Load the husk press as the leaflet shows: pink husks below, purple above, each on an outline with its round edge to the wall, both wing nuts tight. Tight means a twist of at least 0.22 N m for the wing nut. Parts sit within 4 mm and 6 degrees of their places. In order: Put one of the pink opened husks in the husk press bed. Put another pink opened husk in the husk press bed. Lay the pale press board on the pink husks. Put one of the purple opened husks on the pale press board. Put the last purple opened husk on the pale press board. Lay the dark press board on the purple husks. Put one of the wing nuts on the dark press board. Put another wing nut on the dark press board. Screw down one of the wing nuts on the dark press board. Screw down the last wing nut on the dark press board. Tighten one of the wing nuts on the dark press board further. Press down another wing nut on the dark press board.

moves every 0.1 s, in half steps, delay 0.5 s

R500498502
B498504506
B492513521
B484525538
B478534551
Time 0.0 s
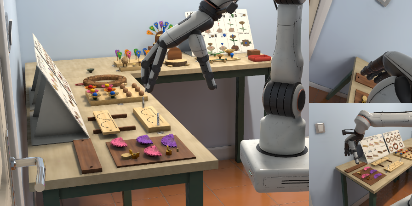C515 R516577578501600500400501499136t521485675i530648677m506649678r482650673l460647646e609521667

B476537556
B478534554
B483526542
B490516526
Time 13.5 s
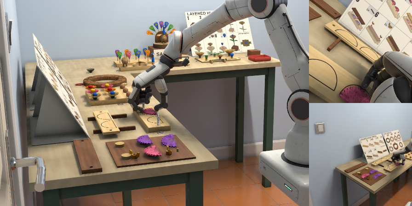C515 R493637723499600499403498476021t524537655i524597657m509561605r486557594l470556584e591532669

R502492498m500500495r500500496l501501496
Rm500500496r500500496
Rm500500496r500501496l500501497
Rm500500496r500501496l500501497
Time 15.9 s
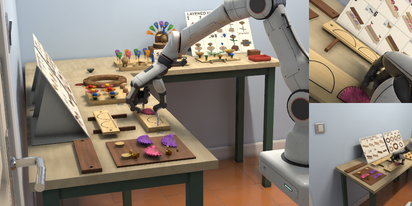C515 R491637723499600499403499477027t524532655i524601657m509562604r486557591l470556583e590532669

R502448484
R503428466
R503424444
R505448420
R508476404
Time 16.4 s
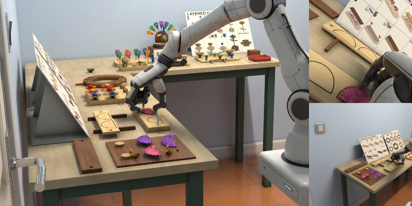C515 R491636723499600499403499477027t523532655i524601657m509562605r486557594l469556585e590532669

R508492398
R506496396
R506498396
R506498398
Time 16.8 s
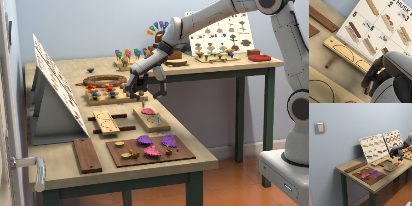C515 R491622714498600500403498478027t523532655i524601657m509562605r486557594l469556585e596528662

R508498396
R508500398
R506500396
R506498396
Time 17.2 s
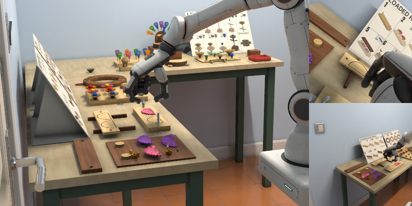C515 R492620691499600500403499478027t523532655i524601657m509562605r486557594l469556585e605523650

R506498396498498502500
R508498398
R508498398
R506498398
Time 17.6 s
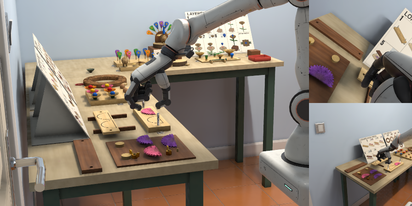C515 R494620671499600500403499478027t523532655i524601657m509562605r486557594l469556585e613521643

R506504398
R506514402
R505532412
R505548426
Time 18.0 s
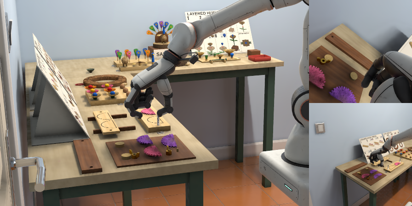C515 R495620646499600500403499477027t523532655i524601657m509562605r486557594l469556585e621521639

R503546454
R502532476
R502518490
hold
